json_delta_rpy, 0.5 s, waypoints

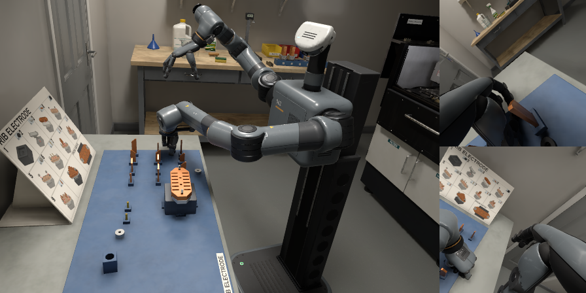R 453 -280 305, 0 0 -100, 95 -31 0, 96, tips 17 -13 122, 29 106 123, 6 107 125, -18 107 121. L 499 -212 9, 0 0 -100, 21 98 0, 10, tips 17 -28 107, 26 -64 108, 6 -44 75, -13 -40 67. Base. Camera 770 945 650, -34 -82 -45, -94 34 9

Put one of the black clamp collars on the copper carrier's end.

{"right": {"position": {"x": 0.2, "y": -0.1, "z": 0.0}}, "left": {"position": {"x": 0.1, "y": -0.2, "z": -0.2}, "grip": 0.05, "thumb": {"thumb_x": 0.0, "thumb_y": -2.1, "thumb_z": -0.9}, "index": {"index_x": -0.1, "index_y": 5.2, "index_z": 0.0}, "middle": {"middle_x": 0.0, "middle_y": 0.0, "middle_z": -1.0}, "ring": {"ring_x": 0.1, "ring_y": 0.0, "ring_z": -0.1}}, "base": {"forward": -0.1, "left": 0.0, "turn_left": 0.0}}
